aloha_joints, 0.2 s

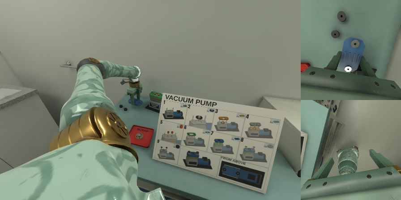R joints 119 39 -105 111 -107 100 -141, 448 -157 1022, 0 0 -100, 0 -100 0, 110. L joints 39 100 -58 67 133 -81 -64, 281 733 910, 0 1 -100, 79 61 0, 56. Torso joints 298. Base. Head 67 33. Camera 117 82 1354, 33 77 -55, 92 -39 0
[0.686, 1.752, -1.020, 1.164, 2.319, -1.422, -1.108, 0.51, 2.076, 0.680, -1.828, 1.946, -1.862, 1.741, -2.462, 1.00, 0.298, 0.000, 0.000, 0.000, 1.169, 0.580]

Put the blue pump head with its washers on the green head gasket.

[0.691, 1.777, -0.959, 1.209, 2.319, -1.492, -1.037, 0.43, 2.076, 0.681, -1.828, 1.947, -1.863, 1.741, -2.462, 1.00, 0.298, 0.000, 0.000, 0.000, 1.169, 0.580]
